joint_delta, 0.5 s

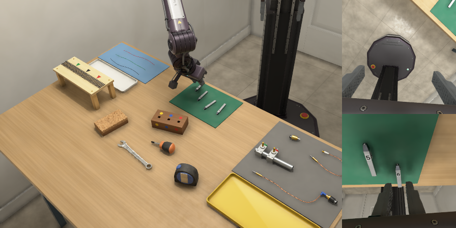R joints 89 55 -125 82 -73 28 141, 367 -346 844, -45 23 -86, -46 -89 0, 22. L joints 138 2 -108 118 -51 35 -149, 302 -60 1090, 0 0 -100, 0 -100 0, 110. Torso joints 777. Camera 1491 -194 1755, -70 -17 -69, -16 98 -8

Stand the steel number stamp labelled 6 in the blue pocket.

R469482500468522502493500
